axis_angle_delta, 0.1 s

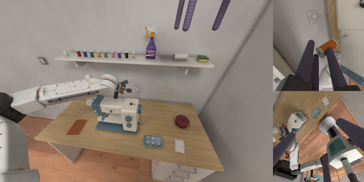R 503 -105 792, 0 0 -100, 0 -100 0, 116. L 701 208 403, 79 -1 -62, -62 0 -79, 35. Camera 142 14 794, 80 12 -59, 14 -99 0

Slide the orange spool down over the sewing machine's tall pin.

right position: 0.0 0.0 0.0; rotation: 0.73 -0.68 -0.03 0.1
left position: 0.0 0.1 -0.3; gripper: 3.2
